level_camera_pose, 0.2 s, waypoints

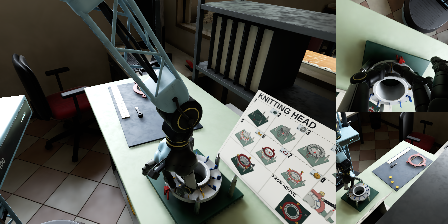R 26 542 392, 0 100 0, -72 0 69, 7, tips 0 -17 175, 30 106 170, 0 13 178, -30 108 171. Base. Camera 632, 0 57 82, 100 0 0
R506636348500600500428500569007t500500500i500500500m500500500r500500500 B500500500

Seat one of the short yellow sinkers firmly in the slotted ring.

R506633348500600500427500569008t500499500r500499500 B500500501
